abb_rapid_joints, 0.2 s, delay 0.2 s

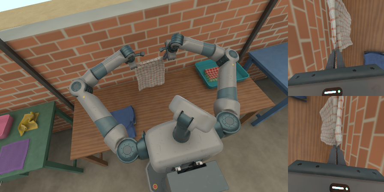R joints 95 34 -71 104 -106 92 -21, 700 -138 470, 50 12 -86, 86 -7 50, 4. L joints 104 32 -83 103 -102 84 -17, 703 104 470, 50 -11 -86, -87 -6 -49, 6. Torso joints 794. Base. Camera -99 127 1198, 56 -3 -83, -22 -97 -11
T_ROB_R: MoveAbsJ [95.1,34.5,-70.8,104.3,-106.4,92.5,-20.6], vmax, fine, tool0;
T_ROB_R: g_MoveTo 3.8;
T_ROB_L: MoveAbsJ [103.8,32.2,-83.4,102.6,-101.8,84.5,-16.9], vmax, fine, tool0;
T_ROB_L: g_MoveTo 6.2;
Set_torso [793.5];
Set_base [0.0,0.0,0.0];

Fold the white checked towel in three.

T_ROB_R: MoveAbsJ [95.2,34.4,-70.8,104.4,-106.5,92.5,-20.5], vmax, fine, tool0;
T_ROB_L: MoveAbsJ [103.8,32.4,-83.3,102.8,-101.9,84.4,-16.9], vmax, fine, tool0;
T_ROB_L: g_MoveTo 4.5;
Set_base [2.7,-71.0,-0.1];
